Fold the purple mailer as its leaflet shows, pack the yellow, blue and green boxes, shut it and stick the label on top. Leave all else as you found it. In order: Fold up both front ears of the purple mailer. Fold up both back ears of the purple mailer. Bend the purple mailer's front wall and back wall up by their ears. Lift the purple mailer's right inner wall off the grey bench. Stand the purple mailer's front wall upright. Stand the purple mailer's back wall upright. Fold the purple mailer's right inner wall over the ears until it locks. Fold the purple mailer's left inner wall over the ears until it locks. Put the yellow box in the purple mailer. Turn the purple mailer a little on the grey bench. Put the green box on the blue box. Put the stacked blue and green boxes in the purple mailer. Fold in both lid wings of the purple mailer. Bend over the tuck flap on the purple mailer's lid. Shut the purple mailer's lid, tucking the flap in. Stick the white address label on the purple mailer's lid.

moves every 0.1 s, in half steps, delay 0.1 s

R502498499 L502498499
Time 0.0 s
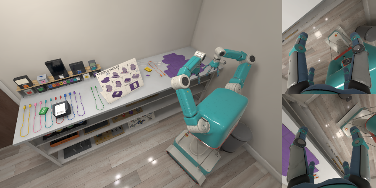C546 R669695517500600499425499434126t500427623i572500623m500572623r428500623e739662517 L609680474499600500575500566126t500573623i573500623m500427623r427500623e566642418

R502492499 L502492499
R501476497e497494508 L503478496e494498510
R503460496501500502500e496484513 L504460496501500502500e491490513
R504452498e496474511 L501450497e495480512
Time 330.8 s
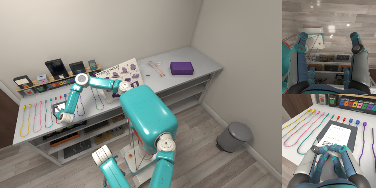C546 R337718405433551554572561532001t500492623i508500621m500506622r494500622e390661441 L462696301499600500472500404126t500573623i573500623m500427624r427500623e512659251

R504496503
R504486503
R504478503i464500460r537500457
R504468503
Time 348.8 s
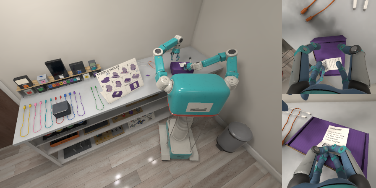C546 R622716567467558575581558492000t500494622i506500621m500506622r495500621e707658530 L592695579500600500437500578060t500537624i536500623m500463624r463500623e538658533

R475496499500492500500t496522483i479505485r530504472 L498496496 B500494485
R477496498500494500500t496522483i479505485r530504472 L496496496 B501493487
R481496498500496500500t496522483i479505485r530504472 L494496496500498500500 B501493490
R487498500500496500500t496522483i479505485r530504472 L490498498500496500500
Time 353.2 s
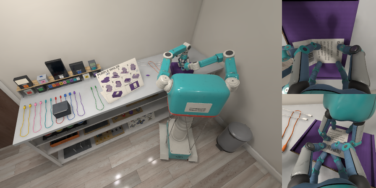C546 R616715567470557576580558488028t500477623i520500622m500519622r479500622e700659528 L618716584501600502428500570059t500536623i537500623m500463623r464500623e563670537

Rt500494500m500524498r490500501
Ri504500500m500522499r491500501 Lt500502500r497500502
Rm500519501r490500502
Rr490500502 Lt500503500
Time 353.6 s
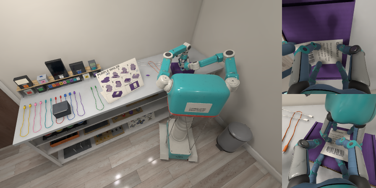C546 R615714567469557576580559489052t500467623i532500623m500532619r472500622e700659528 L619716584501600501429500570060t500536623i537500623m500463623r463500623e563670537

Rm500516502r490500501
R509504500m500516503r490500501
R508504498m500515503r490500501 Lr498500502
R510502497m500514503
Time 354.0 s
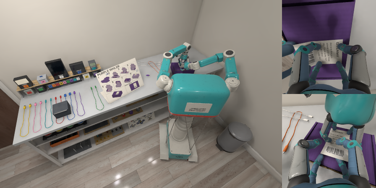C546 R615713567469557577580559489056t500467623i532500623m500536621r468500623e700659528 L619716584502600501429500570062t500538623i537500623m500463623r463500623e563670537

R507502496m500511503 Lt500500501
Rm500509502 Lt500499500
R504502498m500506502r501500499
R504500498m500504501r505500499 Lt500498500
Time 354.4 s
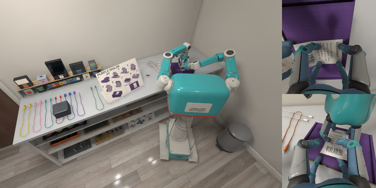C546 R616713566470557577580558489060t500467623i532500623m500540624r461500624e701658528 L619716584501600502429500570062t500538623i537500623m500463623r463500623e563670537

R504500498m500502501r506500499 Lr498500501
R504498496m500500501r505500500 Lt500499500
R503496492497500499500m500499501
R501494484492500497500m500497500
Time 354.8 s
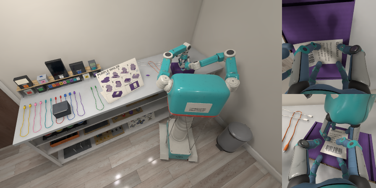C546 R616712565470557576581558488061t500467623i532500623m500541625r466500623e701658527 L619716584501600502429500570060t500537623i537500623m500463623r463500623e563670537

R502492477488502495500m500493499
R511490470486500494500m500493498
R522488464480500492500e517468485
R544482467480500492500m500497499e537462475
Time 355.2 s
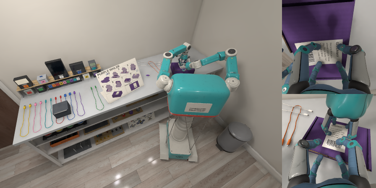C546 R618711559472566570583553482055t500467623i532500623m500535624r467500623e701654526 L619716584501600502429500570060t500537623i537500623m500463623r463500623e563670537

R563474470483500493500
R583470478486500494500 Lr498500501
R596466485488500495500m500499500
R593468489489500496500
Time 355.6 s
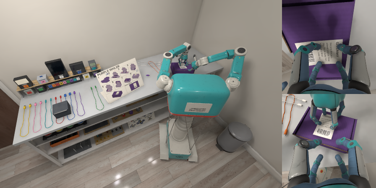C546 R634706553476575562585547476053t500467623i532500623m500533623r467500623e714647519 L619716584501600502429500570060t500537623i537500623m500463623r463500623e563670537

R583470492492500497500e576486437
R556480496495500498500
R528488497
R509496500499500498500 Lr498500502
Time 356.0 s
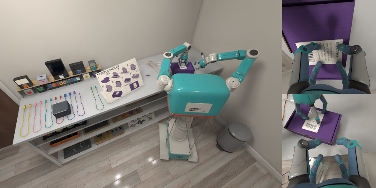C546 R649700551477578558586544474053t500467623i532500623m500533623r467500623e731644506 L619716584501600502429500570060t500537623i537500623m500463623r463500623e563670537

Lt500501500
hold
hold
hold
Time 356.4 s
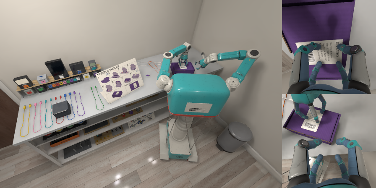C546 R650700551477579558586544474053t500467623i532500623m500533623r467500623e732644505 L619716584501600502429500570060t500537623i537500623m500463623r463500623e563670537

hold
R499498503
hold
R498500501
hold
Lt500500501
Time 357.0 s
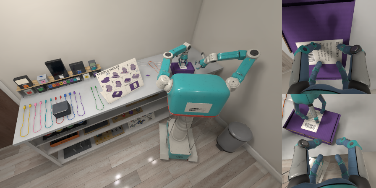C546 R650700552477579558586544474053t500467623i532500623m500533623r467500623e732644505 L619716584501600502429500570061t500537623i537500623m500463623r463500623e563670537

hold
L497502499497496504500
L501492497497492504500
L504486487e500484496
L505484470498496501500t500500499r499500500e487486502
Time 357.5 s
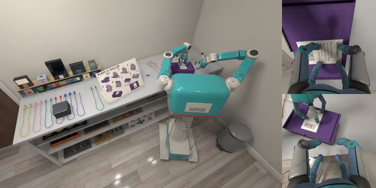C546 R650701552477579557586544474053t500467623i532500623m500533623r467500623e731645505 L619715584500600501427500568061t500537624i537500623m500463623r462500624e564670537

L504486460r501500499e478492505
L501496457e471498506
L501502466r502500499e475502504
L500510478r501500499e486504503
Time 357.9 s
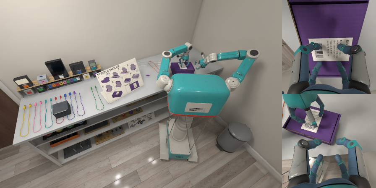C546 R650700552477579558586544474053t500467623i532500623m500533623r467500623e732644505 L620713576500600500426500567060t500537623i537500623m500463623r462500624e559667537

L499514489
L500512496
L501510497
hold
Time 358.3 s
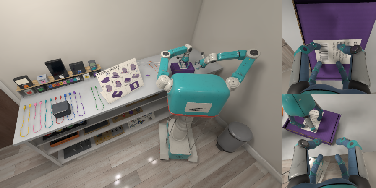C546 R650700552477579558586544474053t500467623i532500623m500533623r467500623e731644505 L620716574500600500425500567061t500537623i537500623m500463623r464500623e557668538

hold
R500494500t500493500i508500500m500507500r493500500 L501490497498500501500t500508500i507500500m500493500r491500501
R500488500t500485500i516500500m500516500r484500500 L498472496t500518500i516500500m500485500r480500501
R499482498t500481500i520500500m500519500r481500500 L494452496t500520500i519500500m500481500r478500500
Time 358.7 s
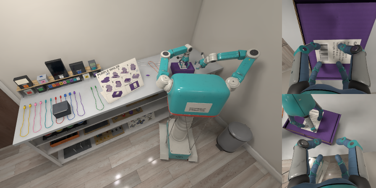C546 R650700552477579557586544474058t500464623i535500623m500535623r465500623e731644505 L620715574500600500425500566066t500540623i539500623m500460623r460500623e557668538

R500480496i515500500 L482440496499500498500t500513500r485500500
R501480497 L457442490500500496500r494500500
R500480500 L430450486500500491500r499500500
R497482499 L413456483501500488500
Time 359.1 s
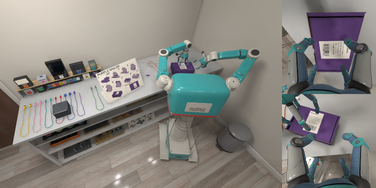C546 R650696552477579558586544474091t500448623i552500623m500551623r449500623e732643504 L613703572503600500425502567099t500556623i555500623m500444623r443500624e552663537

R499486498 L406458483501500488500i501500500e390486486
L405458481499500489500
L405458481500500491500
R499496498 L410462481500500491500
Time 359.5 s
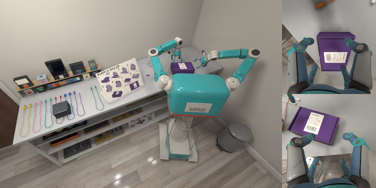C546 R650694552477579557586544474092t500447623i552500623m500552623r448500623e732642504 L593695569511599501426508566099t500556623i556500623m500443623r443500624e528660535

L422466483500500491500
L449476488499500494500
L475486495
L492494497
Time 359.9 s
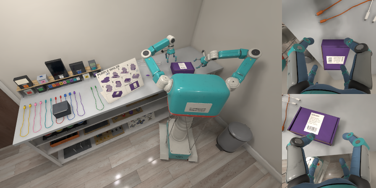C546 R650694552477579557586544474092t500447623i552500623m500552623r448500623e732642504 L578689566517599501426512566100t500556623i556500623m500443623r443500624e512660529

L499498498500500500500
hold
hold
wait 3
R500496496
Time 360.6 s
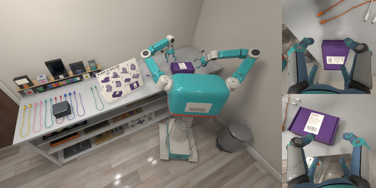C546 R650694552477579557586544474092t500447623i552500623m500552623r448500623e732642504 L578689566517599501426512566100t500556623i556500623m500443623r443500624e511660528

hold
L499496498
hold
hold
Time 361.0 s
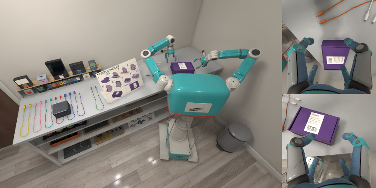C546 R650694551477579557586544474092t500447623i552500623m500552623r448500623e732642503 L578689566517599501426512567100t500556623i556500623m500443623r443500624e511660528

hold
hold
hold
hold
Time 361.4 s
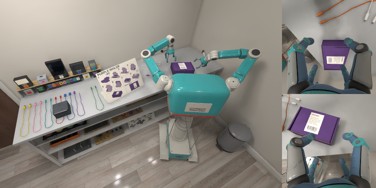C546 R650694552477579557586544474092t500447623i552500623m500552623r448500623e732642503 L578689566517599501426512567100t500556623i556500623m500443623r443500624e511660528

hold
hold
hold
hold
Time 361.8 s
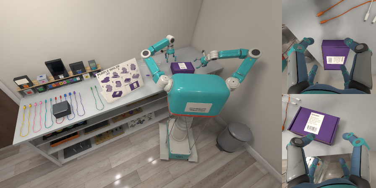C546 R650694552477579557586544474092t500447623i552500623m500552623r448500623e732642503 L578689566517599501426512566100t500556623i556500623m500443623r443500624e511660528

done
